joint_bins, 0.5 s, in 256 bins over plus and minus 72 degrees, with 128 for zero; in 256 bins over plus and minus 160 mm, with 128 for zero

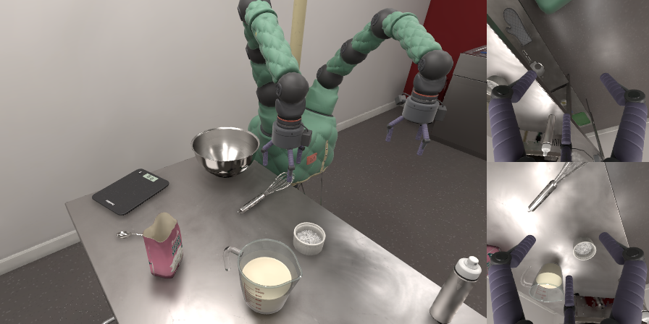R joints 28 -1 17 96 -20 60 -19, 403 -457 196, 0 0 -100, 0 100 0, 102. L joints -32 50 -4 69 -17 76 38, 570 -100 234, 0 0 -100, 0 100 0, 102. Torso joints 230. Camera 923 -1013 704, -66 52 -54, 61 79 1

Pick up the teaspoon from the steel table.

127 128 126 128 128 130 128 255 128 131 121 130 128 129 128 255 117
